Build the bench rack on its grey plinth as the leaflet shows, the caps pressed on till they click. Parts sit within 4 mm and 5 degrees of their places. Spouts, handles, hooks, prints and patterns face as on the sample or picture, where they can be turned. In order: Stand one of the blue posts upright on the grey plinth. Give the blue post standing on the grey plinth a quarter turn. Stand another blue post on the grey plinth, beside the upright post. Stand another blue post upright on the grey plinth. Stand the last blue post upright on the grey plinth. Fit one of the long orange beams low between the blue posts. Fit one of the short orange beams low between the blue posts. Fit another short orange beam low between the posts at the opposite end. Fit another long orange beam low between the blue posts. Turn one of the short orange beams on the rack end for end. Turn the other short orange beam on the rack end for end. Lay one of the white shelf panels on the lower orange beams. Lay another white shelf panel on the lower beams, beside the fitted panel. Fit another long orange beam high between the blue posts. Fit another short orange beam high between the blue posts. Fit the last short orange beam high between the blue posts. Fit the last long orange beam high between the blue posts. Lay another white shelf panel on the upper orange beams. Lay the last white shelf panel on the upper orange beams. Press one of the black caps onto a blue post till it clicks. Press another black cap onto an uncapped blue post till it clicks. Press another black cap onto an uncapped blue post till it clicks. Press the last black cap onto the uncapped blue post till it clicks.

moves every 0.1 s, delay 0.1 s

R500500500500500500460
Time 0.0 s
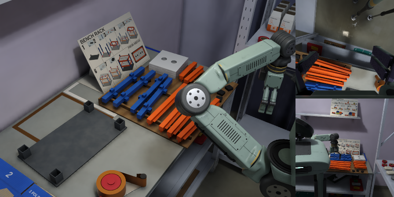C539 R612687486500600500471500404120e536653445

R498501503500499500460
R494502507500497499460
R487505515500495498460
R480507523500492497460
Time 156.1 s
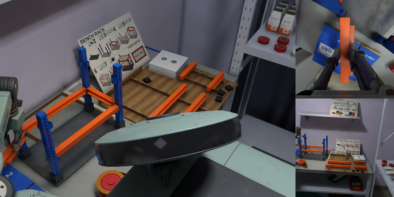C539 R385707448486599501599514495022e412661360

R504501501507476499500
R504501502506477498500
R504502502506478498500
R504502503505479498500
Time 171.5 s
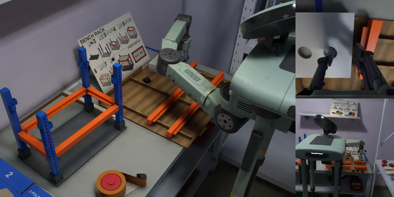C539 R548740635500600500587500452048e524685548

hold
hold
hold
hold
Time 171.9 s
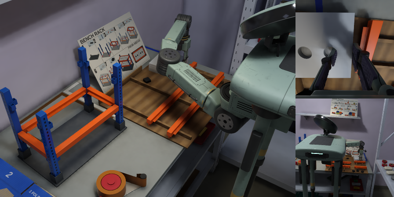C539 R548740635500600500587500452036e524685548

hold
hold
hold
R500499500
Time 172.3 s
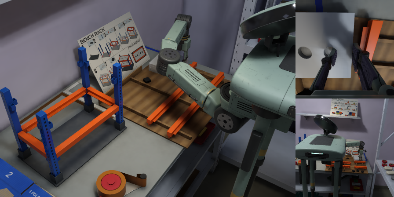C539 R548740635500600500587500452036e524685548

R500495500
R500488500
R500480500
R500474500
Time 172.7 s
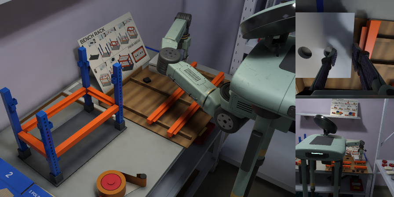C539 R548737635501600500587499452036e524684548

R500477500
R500484500500500501500
R500492500
hold
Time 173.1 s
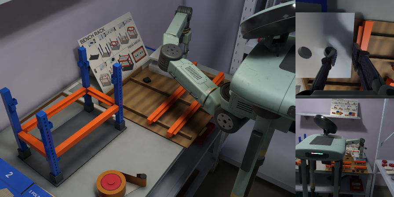C539 R547730635500600500587500452036e526680548

hold
hold
R496496497501499501500
R492491493
R485484488502499501500
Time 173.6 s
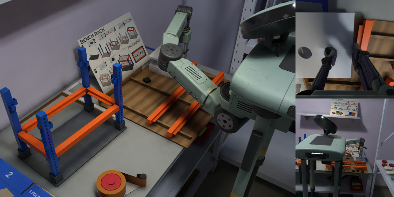C539 R547729635500600500588500452036e525679548

R478478483503498502500
R471472477504497502500
R468468474504496502500
R466466473504496502500
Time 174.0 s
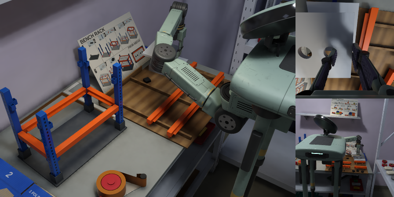C539 R536718626497600505589505455036e518674539

R467467473504496502500
R466465472504495503500
R466465473505495503500
R466465473506496503500
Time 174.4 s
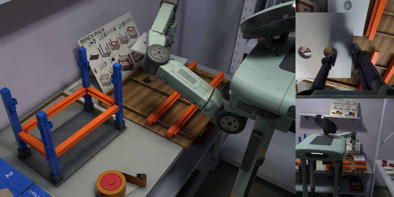C539 R522703614493599512592510462036e510667523

R467466473506495502500
R467466472506494502500e491490465
R467466471507494503500e492492465
R467467471507495503500
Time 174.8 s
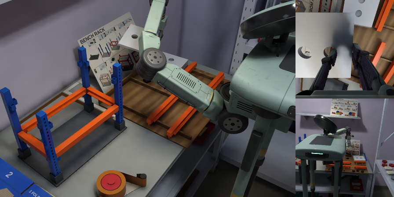C539 R507689602489597521594516471036e505661507

R467468470507494503500
R467468468507493503500
R468468467507493503500
R469470466506493502500
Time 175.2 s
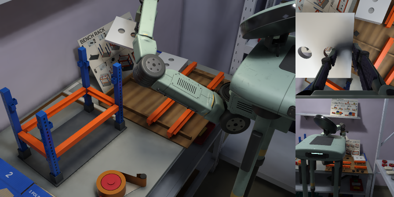C539 R495677591484594529595522480036e503658492

R469473465506492502500
R469475464506492501500
R468476461506492501500
R468479459505491500500
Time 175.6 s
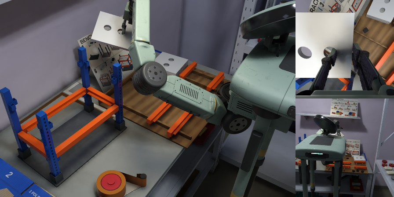C539 R480663573478591536597525495036e503656477

R468483458504490500500
R469487457504489499500
R469492456504489497500
R469498456503488496500
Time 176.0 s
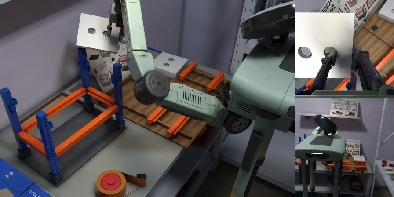C539 R466657555474588539597523512036e505656464

R469503456501488495500
R469509456500487495500e501509482
R470515458500487494500
R471521459499486492500
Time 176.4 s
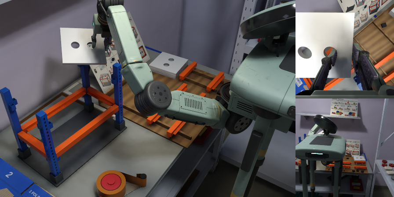C539 R453660536475590536594515530036e506660454

R472526461498486491500
R474531465496487492500
R477535469495487492500
R479538471494486492500
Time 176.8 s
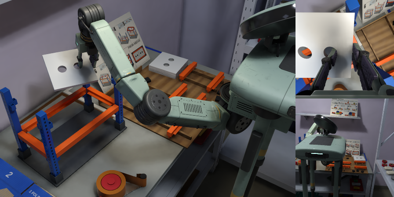C539 R441672519481594528588503548036e506664449

R480538473493487493500
R482538475493488493500
R483539477493488493500
R484538479492488494500
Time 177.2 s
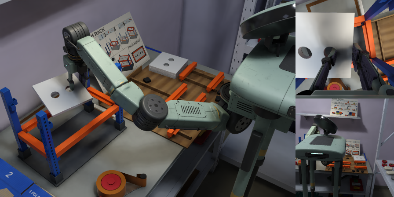C539 R433689508489598517577498564036e504669449

R485538479492488494500e495504506
R487535481493490494500e496502507
R488529483494491495500
R491522488495493497500
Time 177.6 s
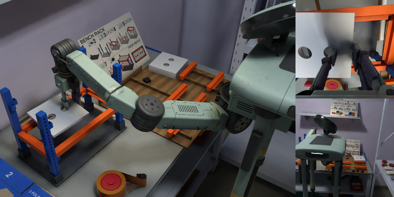C539 R426705499497600505565498576036e502672451

R495514493496496498500
R498506497
R499501499499499500500
hold
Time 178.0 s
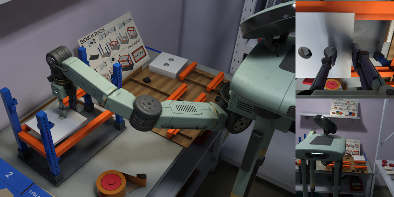C539 R424711496500600501561499579036e500675454

hold
R499502497499500501500
R497506495
R496508495
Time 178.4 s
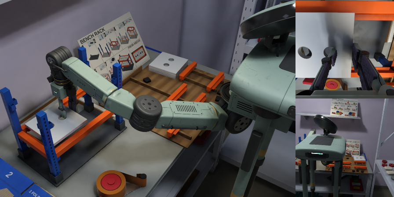C539 R424712496500600500560500580036e500675454

R497508496499500500500
R498507497
R499506498
R499505498
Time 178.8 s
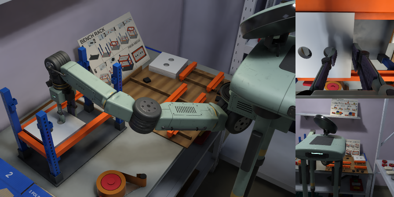C539 R423715494500600500560500580036e500677453

R498505497
hold
hold
hold
